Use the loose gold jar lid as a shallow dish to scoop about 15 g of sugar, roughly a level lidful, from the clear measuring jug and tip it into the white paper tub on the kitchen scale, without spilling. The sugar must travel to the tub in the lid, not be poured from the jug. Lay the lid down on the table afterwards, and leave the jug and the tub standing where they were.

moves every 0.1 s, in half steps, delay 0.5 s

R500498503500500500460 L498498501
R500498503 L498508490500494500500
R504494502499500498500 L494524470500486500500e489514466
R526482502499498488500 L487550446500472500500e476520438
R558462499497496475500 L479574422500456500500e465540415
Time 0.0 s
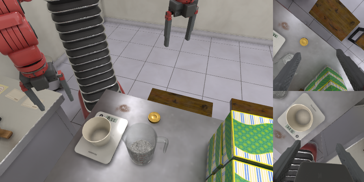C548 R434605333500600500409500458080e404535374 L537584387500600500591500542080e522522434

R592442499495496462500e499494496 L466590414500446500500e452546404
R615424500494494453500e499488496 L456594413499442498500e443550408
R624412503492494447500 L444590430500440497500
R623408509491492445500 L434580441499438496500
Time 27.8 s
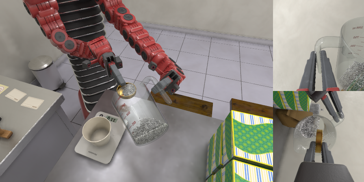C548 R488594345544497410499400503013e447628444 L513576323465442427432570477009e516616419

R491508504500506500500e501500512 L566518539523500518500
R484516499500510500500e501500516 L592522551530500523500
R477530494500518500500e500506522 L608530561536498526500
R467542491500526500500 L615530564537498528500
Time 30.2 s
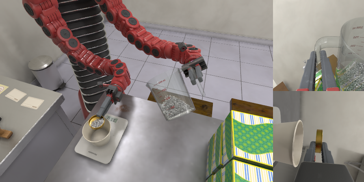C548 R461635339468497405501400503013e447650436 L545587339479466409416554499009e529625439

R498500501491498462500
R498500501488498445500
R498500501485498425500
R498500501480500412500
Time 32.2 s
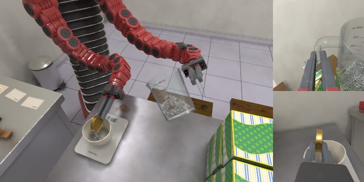C548 R461637339469517406415540535013e449645435 L545587339479466409416554499009e529625439

hold
hold
R498498501
hold
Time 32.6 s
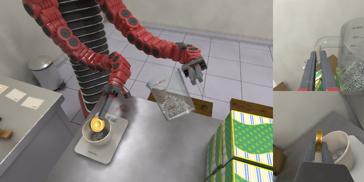C548 R461638339469521407441572536013e450643435 L545587339479466409416554499009e529625439

hold
R512488506505494497500 L495510493506498505500
R529478514510486493500 L491528484514498510500
R552464522519474489500e522454524 L485554471524498517500
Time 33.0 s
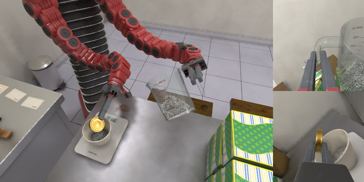C548 R461638339469521407444575536013e450643435 L545587339479466409416554499009e529625439

R569456530524464486500 L478572462532496524500
R579460533529458482500 L473586455538494527500
R582472533531456481500 L473590455541494527500
R582498530531454481500 L473590455541492527500
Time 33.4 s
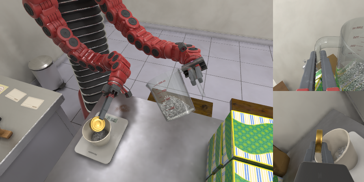C548 R464636340474525407444575536013e451642435 L544590338480469407414552501009e528625439

R581518529531454481500 L472588456541492527500
R581534529531454481500 L467588457541492527500
R581540529530454479500 L467586460543492526500
R581542529530454479500 L464586462543492526500
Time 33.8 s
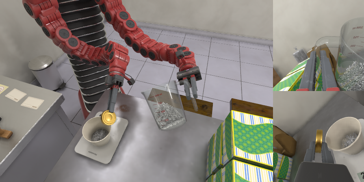C548 R475631344495540408443574535013e454632440 L541603332485485402409540508009e523628437

R581542529531454478500 L463584465543492526500
R581542529532454480500 L463584465544490525500e456454448
R583544528532454480500 L462584466544490525500
R580544527530454479500 L462578470540490523500
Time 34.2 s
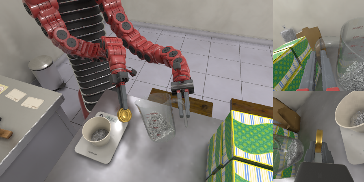C548 R489636349522554419442574534013e453626441 L537618324490506401404524512009e517627433

R576546525528456481500 L466572475537492521500
R565550523525462483500 L470562482530494515500
R553556519522470487500 L475562488524496513500
R533564516516480491500 L481552494
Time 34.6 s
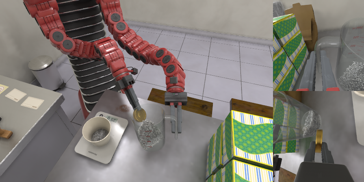C548 R503643353547562437442575532013e450623435 L531633318491529405401508512009e511622425

R519566509510488493500 L490548500508498504500
R507564507 L494536502
R501552504 L498522504
R498532504 L498510504
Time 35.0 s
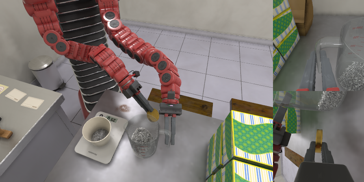C548 R516652356565564460443576529013e445624424 L526646314492546411400496508009e505615418

hold
hold
R498500501 L497496502501500502500
hold
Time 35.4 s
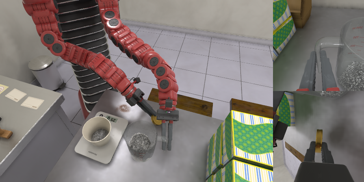C548 R518661357568564464443577529013e442629420 L525652313492548412400496507009e504616416

hold
hold
R498500501501500502540 L498498501500500500533
hold
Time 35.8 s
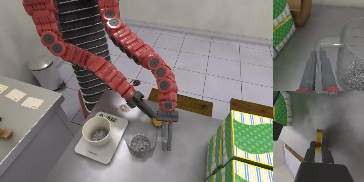C548 R518663357568564464443577529013e441630421 L525653313492548412400495507009e505616416

hold
hold
hold
hold
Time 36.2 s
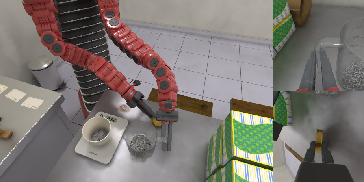C548 R517663357568564465443577529018e441630421 L525653313492548413400495507009e504616416

R495496503 L499492508
R492496506 L499486520
R482496510 L503476539
R473494517 L506468561
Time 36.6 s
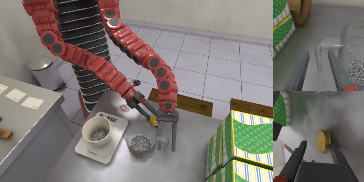C548 R518663357568564465443576530053e441630420 L525653313492548413400495507042e505616416

R464484518 L507458576
R461468517 L505452584
R463450521 L505450584
R465426517 L506454581
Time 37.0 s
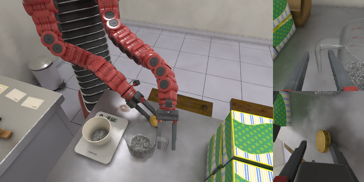C548 R516663358568564465443576530053e441630421 L525651316492548413400495507042e504617418

R471416515500500500527 L503462567500502500538
R478422510 L502474548
R487442509e507490485 L499484527e513500522
Le510504508
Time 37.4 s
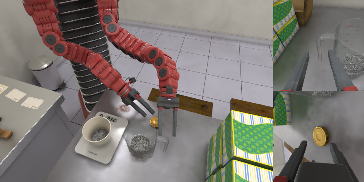C548 R511659360568564465443577530053e441630427 L527644328492548413400495506042e508622431

L498494504
R498490501
hold
hold
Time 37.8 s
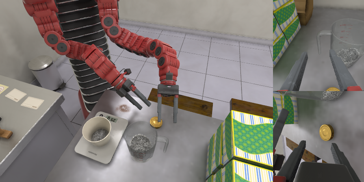C548 R507647362568564465443577530071e443624429 L527640337492548413400496507063e512622440

hold
hold
R498496501
hold
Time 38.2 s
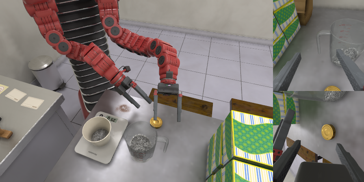C548 R506646363568564465443577530080e443625427 L527639338492548413400495507080e512623440

R498494501 L500498500
L502498499
hold
hold
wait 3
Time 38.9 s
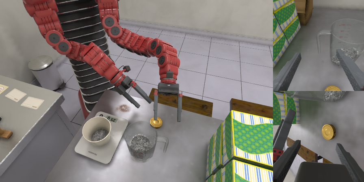C548 R507646363568564465443577530080e443625427 L528640337492548413400495507080e513622440

hold
hold
hold
hold
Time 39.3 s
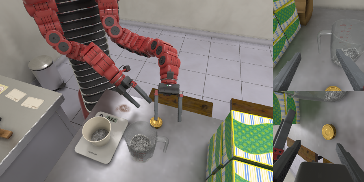C548 R507645363568564465443577530080e443625427 L528640337492548413400495507080e513622440

hold
hold
hold
hold
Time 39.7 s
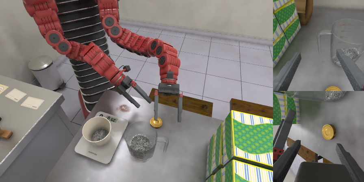C548 R507645363568564465443577530080e443625427 L528640337492548413400495507080e513622440

done
